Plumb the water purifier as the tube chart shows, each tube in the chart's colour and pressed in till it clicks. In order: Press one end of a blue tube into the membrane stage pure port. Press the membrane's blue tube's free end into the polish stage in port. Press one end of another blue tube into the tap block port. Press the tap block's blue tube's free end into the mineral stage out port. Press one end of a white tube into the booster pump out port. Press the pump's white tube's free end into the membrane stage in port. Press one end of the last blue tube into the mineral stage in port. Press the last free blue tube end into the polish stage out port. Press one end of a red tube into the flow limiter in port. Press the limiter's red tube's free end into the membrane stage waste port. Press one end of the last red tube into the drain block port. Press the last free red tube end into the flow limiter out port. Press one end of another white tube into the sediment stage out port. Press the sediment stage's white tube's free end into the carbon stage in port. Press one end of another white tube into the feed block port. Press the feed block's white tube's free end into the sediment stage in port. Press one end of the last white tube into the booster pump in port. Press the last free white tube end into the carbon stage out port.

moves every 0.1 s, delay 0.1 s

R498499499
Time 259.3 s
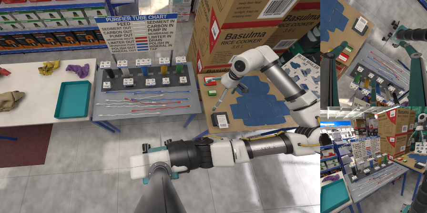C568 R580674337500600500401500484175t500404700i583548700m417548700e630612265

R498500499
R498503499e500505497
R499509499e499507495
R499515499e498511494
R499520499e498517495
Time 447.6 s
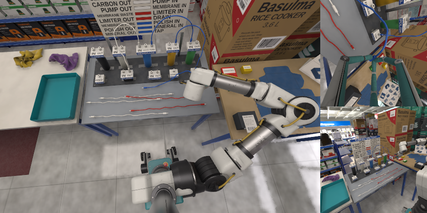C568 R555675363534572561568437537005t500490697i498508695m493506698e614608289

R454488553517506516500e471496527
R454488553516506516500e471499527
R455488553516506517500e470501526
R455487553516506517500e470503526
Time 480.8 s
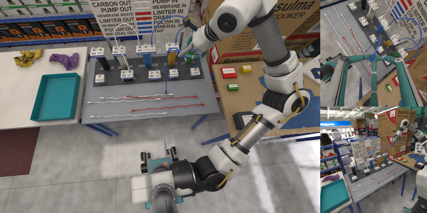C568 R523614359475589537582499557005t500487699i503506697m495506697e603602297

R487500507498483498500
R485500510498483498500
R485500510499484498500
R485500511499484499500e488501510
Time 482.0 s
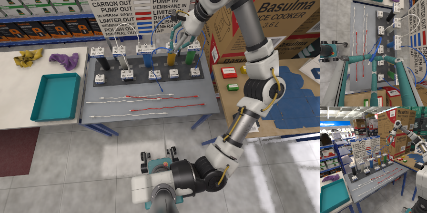C568 R510615368462591516538500592005t500487699i503506697m495506697e590603308

R493507513501483500500
R501513514501482499500
R515522515500483497500
R528531515500485495500
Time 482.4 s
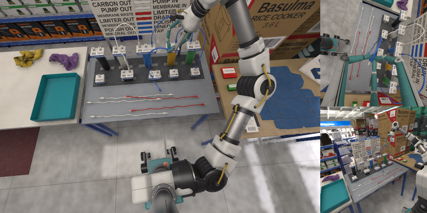C568 R508619372460591508519500598005t500487699i503506696m495506697e585605312

R539536513500488493500m520486489
R545539510500491492500
R547540509500493491500
R547542507499494491500
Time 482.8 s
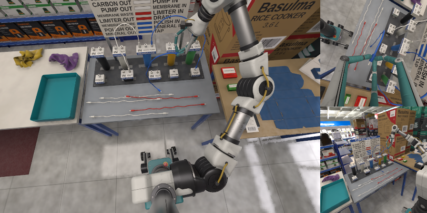C568 R521631376466594503505499600006t500487699i503506697m495507697e588611313

R547544506499495491500t500522492
R547546505500496491500e525519492
R547548503500497491500e526518490
R547549502500498491500
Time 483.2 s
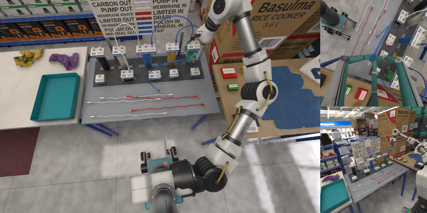C568 R538647379475597500499500600006t500487699i503506697m495507697e595617311

R546550501500498492500
R545552501500498492500
R542554500500499492500
R539555500501499492500
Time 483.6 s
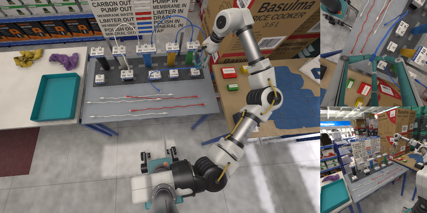C568 R554664380484599500497500600006t500487699i503506697m495507697e604624307

R536558500501499491500
R534560501501499492500
R531562501500500492500e514520491
R529563501500500492500
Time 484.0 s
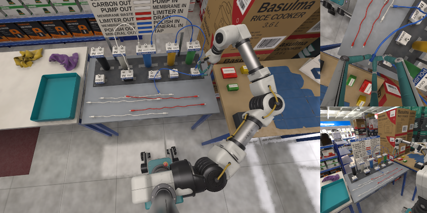C568 R567684380493600500496500600006t500487699i503506697m495507697e611631303

R527564501500500492500
R525563501501500492500
R521562501501500493500
R516559501501500493500
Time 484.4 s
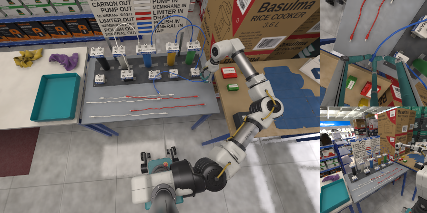C568 R577705381502600500496500600006t500487699i503506697m495507697e614637301

R512556502501500494500
R508553502501500494500
R505548502501500495500
R502541501e494513507
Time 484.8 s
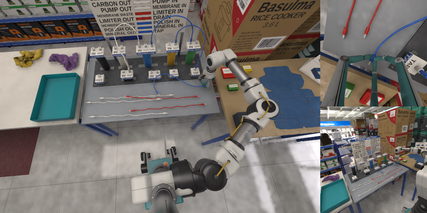C568 R581724382510600500496500600006t500487699i503506697m495507697e614644301

R501532500e496509504
R500523499
R500513498
hold
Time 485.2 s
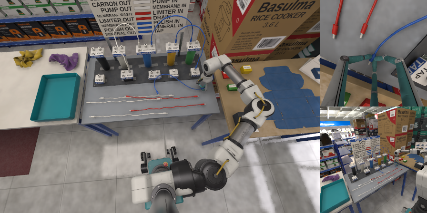C568 R582736382512599501496500600006t500487699i503506696m495507697e613647303

hold
R499500499
Ri484486491
hold
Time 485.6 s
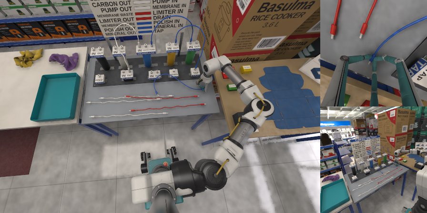C568 R582736382511599501496500600005t500487699i502506696m495506697e613647303

hold
hold
R499499499500500499500
hold
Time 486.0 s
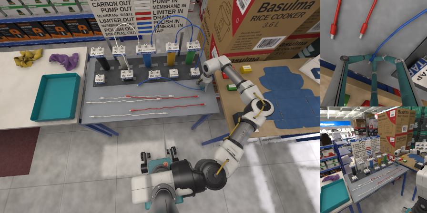C568 R582736382511599501496500600005t500487699i502506696m495506697e613647303

hold
hold
hold
hold
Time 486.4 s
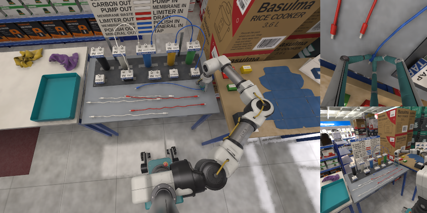C568 R582736382512599501496500600005t500487699i502506696m495506697e613647303

hold
hold
hold
hold
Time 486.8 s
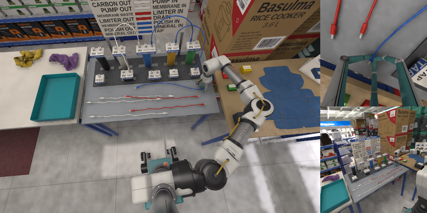C568 R582736382512599501496500600005t500487699i502506696m495506697e613647303

hold
Rt500520492i486487492m518486490
Rt500509497i493494497m508494496
Rt500499500i500500501m500500501
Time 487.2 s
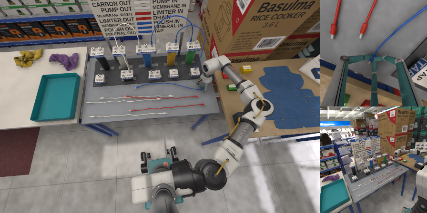C568 R582736382512599501496500600006t500487699i502506696m495506697e613647303

Ri501500500m499500500
Rt500499500i502501500m499500500
Rt500499500i502501499m499501499
Rt500497500i504501500m498501500
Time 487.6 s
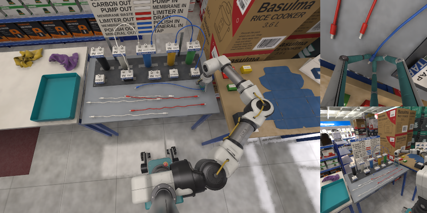C568 R582736382512599501496500600010t500484699i504508696m492508698e613647303

Rt500492500i513504502m491503501
Rt500490500i515504503m491503501
Rt500491500i510502502m492502501
Rt500497501i506501502
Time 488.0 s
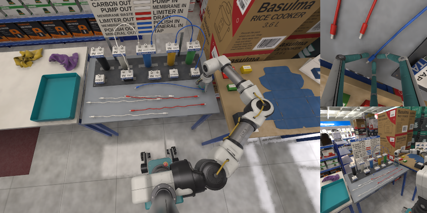C568 R582736382512599501496500600028t500475699i515511698m484511699e613647303

R498492499t500503501i506501502
R498481499500500501500i506501502m499500500
R507472501500500504500t500503500i505501502
R521468504499500508500i499500500
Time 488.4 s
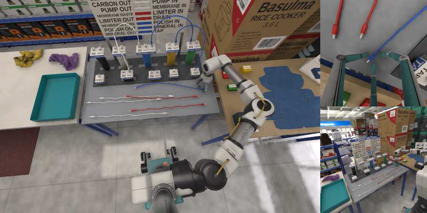C568 R582733382512599501496500600033t500477700i521511700m482511699e613647302

R528472505499500510500
R525479505500500509500
R516487502500500506500
hold
